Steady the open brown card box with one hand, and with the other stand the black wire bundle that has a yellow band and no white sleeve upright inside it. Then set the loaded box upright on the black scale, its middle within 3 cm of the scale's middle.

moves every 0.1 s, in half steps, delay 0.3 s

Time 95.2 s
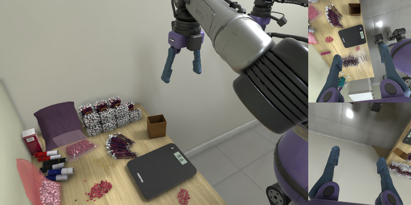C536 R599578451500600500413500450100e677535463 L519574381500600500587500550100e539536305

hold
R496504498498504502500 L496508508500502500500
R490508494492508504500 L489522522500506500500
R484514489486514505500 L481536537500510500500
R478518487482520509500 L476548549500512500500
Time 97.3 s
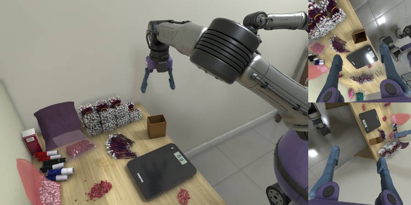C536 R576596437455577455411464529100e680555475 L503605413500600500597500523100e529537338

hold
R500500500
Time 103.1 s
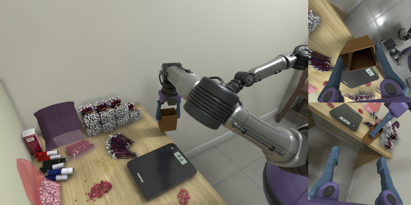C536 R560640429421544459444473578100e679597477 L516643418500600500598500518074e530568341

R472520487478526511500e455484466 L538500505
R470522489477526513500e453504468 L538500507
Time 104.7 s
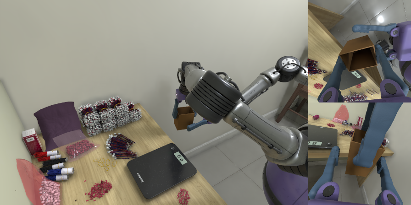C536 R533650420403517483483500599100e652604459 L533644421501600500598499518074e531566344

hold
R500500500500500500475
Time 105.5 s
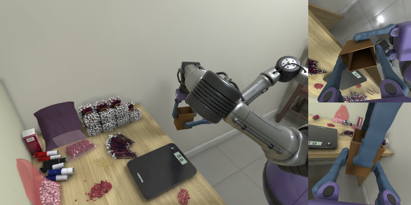C536 R533650421403517483483500599057e652604459 L533644421501600500598499518074e531566344

hold
hold
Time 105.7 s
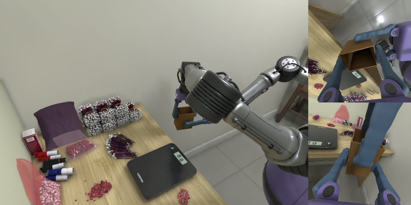C536 R533650421403517483483500599052e652604459 L533644421501600500598499518074e531566344

hold
L500500500500500500513
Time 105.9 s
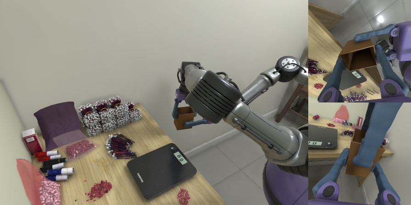C536 R533650421403517483483500599052e652604459 L533644421501600500598499518074e531566344

hold
hold
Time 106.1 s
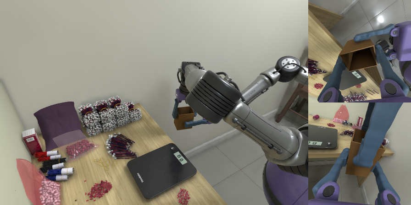C536 R533650421403517483483500599052e652604459 L533644421501600500598499518074e531566344

hold
L500488500
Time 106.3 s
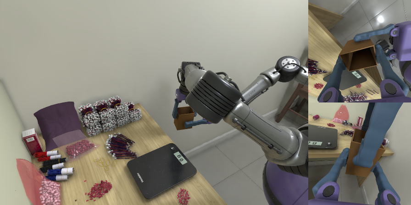C536 R533650421403517483483500599052e652604459 L533644421501600500598499518078e531566344

L500466500
L494442498498502502500
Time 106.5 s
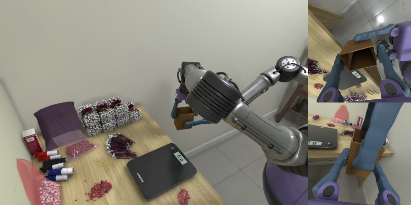C536 R533650421403517483483500599052e652604459 L533644421501600500598499518087e531566344

L484426493496506504500
L465442485492514506494
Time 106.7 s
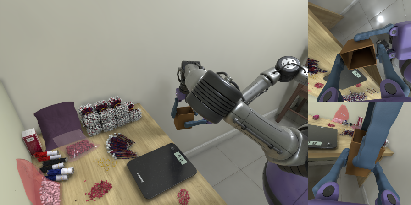C536 R533650421403517483483500599052e652604459 L533642421501600500598499518087e531566344

L439478474486522509500
L421506467479526513490
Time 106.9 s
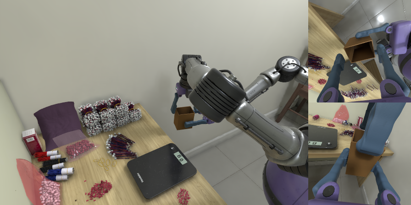C536 R533650421403517483483500599052e652604459 L532634420500600499599501516087e532564343

L417516467479528513500
L417516467479528513495
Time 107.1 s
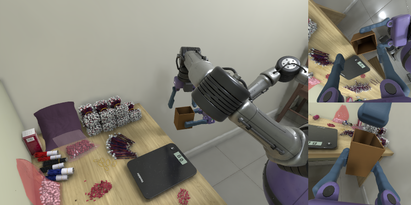C536 R533650421403517483483500599052e652604459 L528629418497600496599504510087e534562341

L415516465479528515500
L417516465479530515495
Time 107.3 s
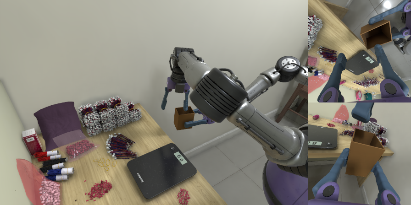C536 R533650421403517483483500599052e652604459 L519630415491599488600509499077e533563342

L417516465479530515500
L417516467479528515495
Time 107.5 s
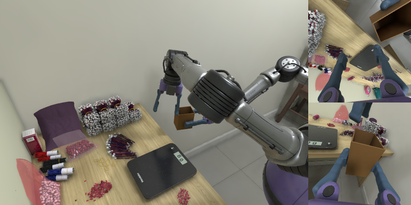C536 R533650421403517483483500599052e652604459 L509632411485597482598513488072e532565343

L417516469481528515500
L417516467481528513496
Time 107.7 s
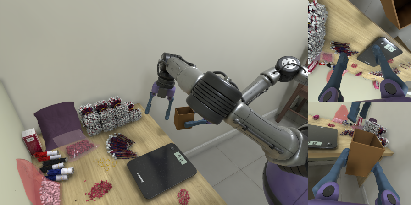C536 R533650421403517483483500599052e652604459 L500634407477595477595517475067e531566343

L417514465479528513500
L417514467479530515495
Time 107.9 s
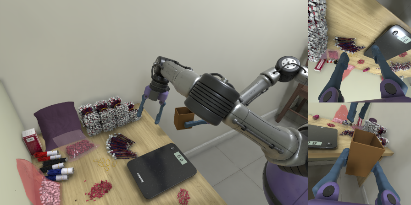C536 R533650421403517483483500599052e652604459 L491635403470591473591519464062e530567343

L419514469479530515500
L419514469481528515495
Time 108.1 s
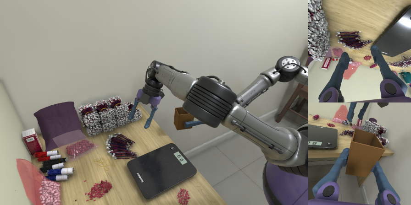C536 R533650421403517483483500599052e652604459 L482637399463588470586520453058e529569343

L417514469481528515500
L417516469481528513495
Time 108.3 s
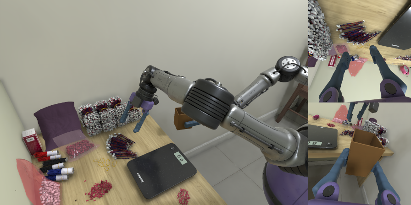C536 R533650421403517483483500599052e652604459 L472639396454583468579521442053e528570343

L419516469479528513500
L419514469479530515496
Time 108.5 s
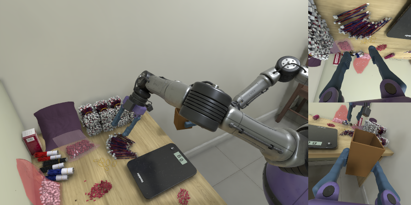C536 R533650421403517483483500599052e652604459 L463640392446578467571520432048e527572342

L417514469481530515500
L417514469481530513495
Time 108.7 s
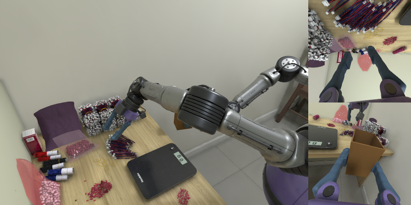C536 R533650421403517483483500599052e652604459 L454642389440573467562517424043e526574342

L419514471481530513500
L423514473483528513496
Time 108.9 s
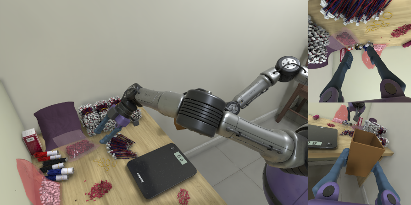C536 R533650421403517483483500599052e652604459 L445643385432566469552514416039e525576341

L429514475483524513500
L441512480488520512500
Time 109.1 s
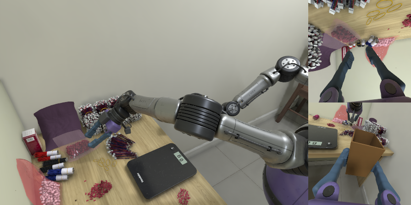C536 R533650421403517483483500599052e652604459 L436645382426561472542509410034e524579340

L457508484492516508500
L474504491494510506500
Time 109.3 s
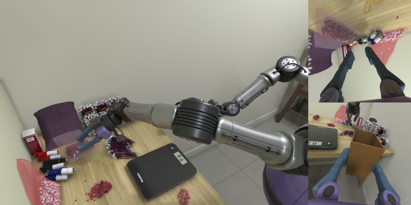C536 R533650421403517483483500599052e652604459 L428646379420555476532505405030e523581340

L490500498
L498500500500502500500
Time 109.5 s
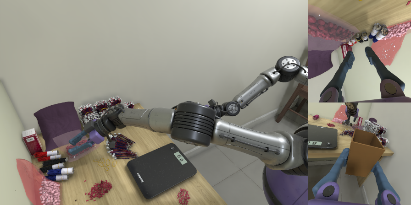C536 R533650421403517483483500599052e652604459 L422648376417551479525501403030e522584340

L500500500
hold
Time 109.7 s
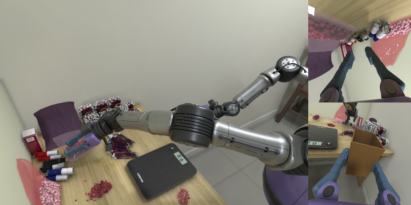C536 R533650421403517483483500599052e652604459 L419648376415550480523500403030e521585340

L498504500
L496512500
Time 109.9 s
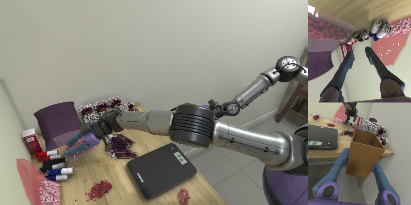C536 R533650421403517483483500599052e652604459 L419648375415550481522500402030e521585340

L492520500
L490526500500502500500
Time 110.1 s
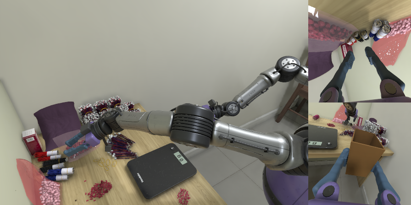C536 R533650421403517483483500599052e652604459 L419648376415550481522500402030e521585340

L488532498
L486536497500502500500
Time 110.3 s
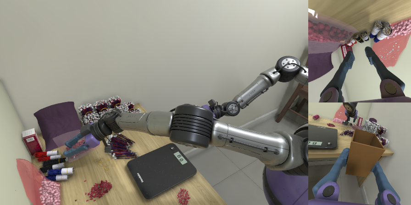C536 R533650421403517483483500599052e652604459 L419650375415550481522500402030e521586341

L486532499502504500500
L490526500
